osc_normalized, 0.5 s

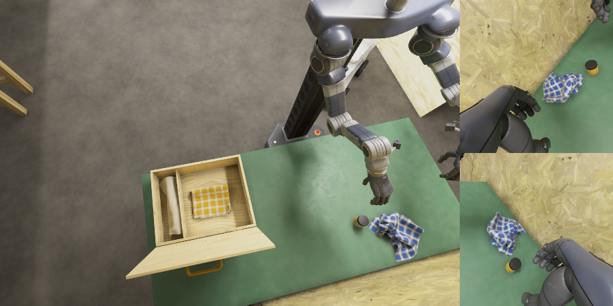R 568 -138 1109, 0 0 -100, 94 33 0, 51, tips 14 14 124, 21 80 125, 4 80 125, -12 81 122, -28 83 109. L 554 168 1123, 0 0 -100, -94 33 0, 46, tips 15 -16 124, 21 -77 125, 4 -77 125, -13 -78 122, -28 -80 109. Base. Camera 672 -732 2060, -38 9 -92, 24 97 0

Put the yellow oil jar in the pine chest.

[0.281, 0.098, -0.352, -0.005, -0.003, -0.133, -0.38, 0.001, -0.035, 0.000, 0.000, 0.036, 0.000, 0.000, 0.037, 0.000, 0.000, 0.036, 0.000, 0.002, 0.029, 0.003, 0.000, 0.000, 0.000, 0.000, 0.000, 0.000, 0.04, 0.000, 0.000, 0.000, 0.000, 0.000, 0.000, 0.000, 0.000, 0.000, 0.000, 0.000, 0.000, 0.000, 0.000, 0.000, 0.000, 0.000, 0.000]
